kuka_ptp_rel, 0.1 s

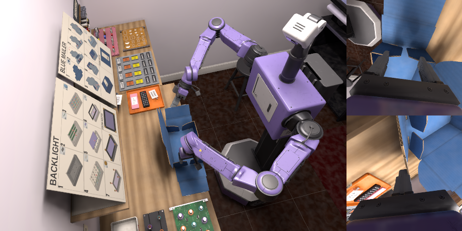R joints 109 69 61 124 -104 -45 91, 536 -191 118, 59 36 -72, 4 88 47, 0. L joints 89 39 87 93 -58 -98 -7, 531 126 84, 1 -11 -99, 100 -3 1, 74. Torso joints 718. Base. Camera 661 615 1184, -8 -57 -82, -97 23 -6

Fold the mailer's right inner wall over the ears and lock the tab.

R: PTP_REL {A1 0.11, A2 -1.79, A3 0.34, A4 -0.14, A5 -0.57, A6 -0.63, A7 2.40}
R: GRIP(25.0)
L: GRIP(74.5)
